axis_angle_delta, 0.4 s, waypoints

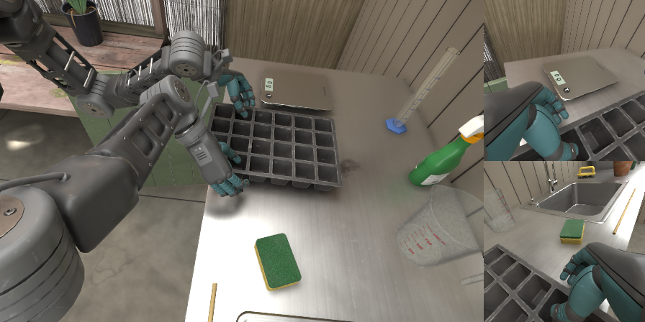R 549 95 959, 53 35 -77, 33 -92 -20, 42, tips 15 18 124, 21 75 126, 4 76 125, -12 76 122. L 551 303 961, 55 -30 -78, -22 -95 21, 42, tips 15 -18 124, 21 -75 125, 4 -75 125, -12 -76 122. Base. Camera 538 -261 1479, 2 60 -80, 99 8 9

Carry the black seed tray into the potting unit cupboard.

right position: 0.0 -0.1 -1.6; rotation: 0.76 -0.63 -0.15 0.1; gripper: 4.2; thumb: 0.0 0.0 0.0; index: 0.0 0.0 0.0; middle: 0.0 0.0 0.1; ring: 0.0 0.0 0.0
left position: 0.0 0.0 -1.7; rotation: -0.15 0.24 -0.96 0.2; gripper: 4.2; thumb: 0.0 0.0 0.0; middle: 0.0 0.0 0.1; ring: 0.0 0.0 0.0
